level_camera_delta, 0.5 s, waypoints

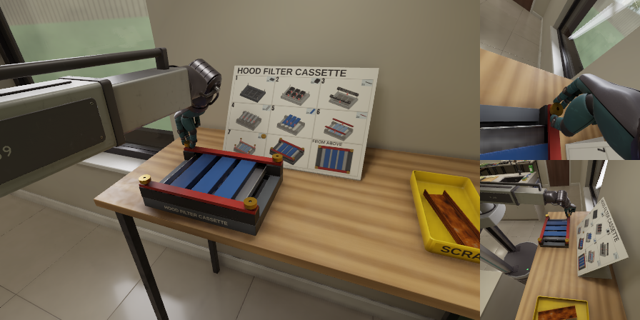R -175 340 710, 0 100 -1, -61 1 79, 20, tips 14 29 122, 24 64 123, 6 63 122, -8 29 64, -17 31 57. Base. Camera 425, -3 50 86, 100 6 0

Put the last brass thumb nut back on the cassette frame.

R499500498502626499485t502512496i499492498m500497499r500501499l501500501 B500500500
